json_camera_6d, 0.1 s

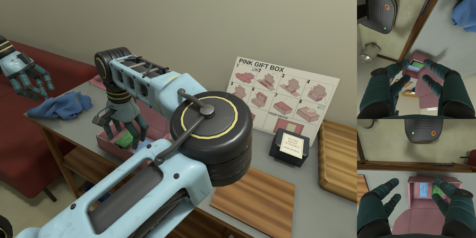R -152 50 581, -5 78 63, -90 -31 32, 68, tips 19 -42 131, 19 42 131, -19 42 131, -19 -42 131. L -449 -90 658, 38 72 58, 2 -63 78, 26, tips 19 21 131, 19 -21 131, -19 -21 131, -19 21 131. Base. Camera 614, 5 -78 -63
{"right": {"position": [-0.152, 0.050, 0.581], "rotation": [-0.443, 0.546, -0.711, -0.895, -0.314, 0.316], "gripper": 0.068, "thumb": [0.019, -0.042, 0.131], "index": [0.019, 0.042, 0.131], "middle": [-0.019, 0.042, 0.131], "ring": [-0.019, -0.042, 0.131]}, "left": {"position": [-0.449, -0.090, 0.658], "rotation": [-0.925, 0.282, 0.253, 0.020, -0.630, 0.777], "gripper": 0.026, "thumb": [0.019, 0.021, 0.131], "index": [0.019, -0.021, 0.131], "middle": [-0.019, -0.021, 0.131], "ring": [-0.019, 0.021, 0.131]}, "base": [0.000, 0.000, 0.000]}

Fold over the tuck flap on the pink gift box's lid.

{"right": {"position": [-0.141, 0.047, 0.582], "rotation": [-0.443, 0.547, -0.710, -0.892, -0.350, 0.287], "gripper": 0.063, "thumb": [0.019, -0.035, 0.131], "index": [0.019, 0.036, 0.131], "middle": [-0.019, 0.036, 0.131], "ring": [-0.019, -0.036, 0.131]}, "left": {"position": [-0.443, -0.085, 0.663], "rotation": [-0.926, 0.315, 0.209, -0.026, -0.603, 0.797], "gripper": 0.028, "thumb": [0.019, 0.023, 0.131], "index": [0.019, -0.023, 0.131], "middle": [-0.019, -0.023, 0.131], "ring": [-0.019, 0.023, 0.131]}, "base": [0.000, 0.000, 0.000]}
